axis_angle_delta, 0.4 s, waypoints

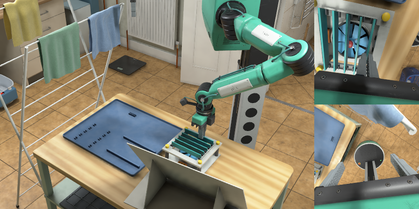R 500 -39 1297, 0 0 -100, 0 -100 0, 110. L 231 518 960, 1 0 -100, -64 -77 0, 3. Base. Camera 503 1781 2018, -5 -82 -58, -100 6 1

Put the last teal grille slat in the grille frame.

right rotation: 0.71 -0.71 0.02 0.1
left position: 0.1 0.0 -0.6; gripper: 0.0
base: 0.0 0.0 0.0
